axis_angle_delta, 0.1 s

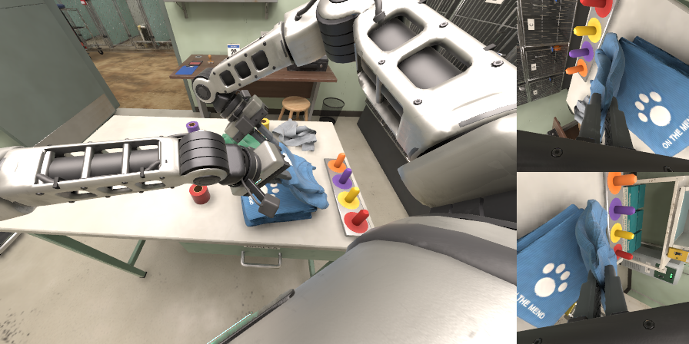R 414 -247 1021, -51 -54 -66, -23 -66 72, 7. L 303 -208 1020, 5 -74 -67, 24 66 -71, 7. Base. Head -29 49. Camera 109 -37 1325, 58 -32 -75, -48 -88 0

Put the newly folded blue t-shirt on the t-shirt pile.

right position: 0.5 1.5 -1.5; rotation: 0.11 -0.29 0.95 0.1; gripper: 0.5
left position: 0.5 1.5 -1.5; rotation: -0.08 0.93 0.36 0.2; gripper: 0.5
base: 0.0 0.0 0.0
head: 0.1 0.0
